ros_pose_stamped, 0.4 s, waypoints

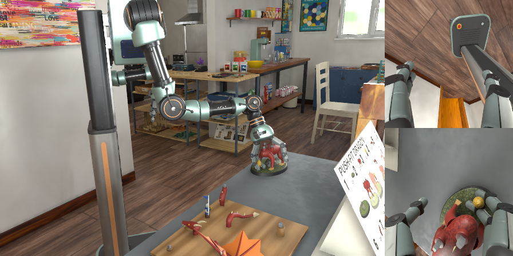R 507 -348 845, 21 -43 -88, -76 50 -42, 83, tips 0 -50 146, 12 58 146, -12 41 147. L 135 250 917, -23 -1 -97, -15 -99 5, 126, tips 0 75 145, 12 -74 147, -12 -74 147. Base. Camera -54 -1336 1323, 23 93 -29, 97 -25 -3
right_pose: {position: {x: 0.5066, y: -0.3480, z: 0.8449}, orientation: {x: 0.434, y: -0.867, z: 0.246, w: 0.005}}
right_gripper: {position: 0.0827}
right_thumb: {thumb_x: 0.0000, thumb_y: -0.0502, thumb_z: 0.1460}
right_index: {index_x: 0.0115, index_y: 0.0581, index_z: 0.1462}
right_middle: {middle_x: -0.0115, middle_y: 0.0411, middle_z: 0.1473}
left_pose: {position: {x: 0.1346, y: 0.2497, z: 0.9171}, orientation: {x: 0.990, y: -0.075, z: -0.116, w: 0.015}}
left_gripper: {position: 0.1261}
left_thumb: {thumb_x: 0.0000, thumb_y: 0.0751, thumb_z: 0.1455}
left_index: {index_x: 0.0115, index_y: -0.0740, index_z: 0.1466}
left_middle: {middle_x: -0.0115, middle_y: -0.0740, middle_z: 0.1466}
base: {forward: 0.0000, left: 0.0000, turn_left: 0.000}

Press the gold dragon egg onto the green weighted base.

right_pose: {position: {x: 0.5045, y: -0.3468, z: 0.8402}, orientation: {x: 0.435, y: -0.867, z: 0.243, w: 0.005}}
right_gripper: {position: 0.1045}
right_thumb: {thumb_x: 0.0000, thumb_y: -0.0549, thumb_z: 0.1455}
right_index: {index_x: 0.0115, index_y: 0.0649, index_z: 0.1471}
right_middle: {middle_x: -0.0115, middle_y: 0.0669, middle_z: 0.1450}
left_pose: {position: {x: 0.1349, y: 0.2496, z: 0.9168}, orientation: {x: 0.990, y: -0.075, z: -0.116, w: 0.015}}
left_index: {index_x: 0.0115, index_y: -0.0741, index_z: 0.1465}
left_middle: {middle_x: -0.0115, middle_y: -0.0741, middle_z: 0.1465}
base: {forward: -0.0001, left: 0.0000, turn_left: 0.000}
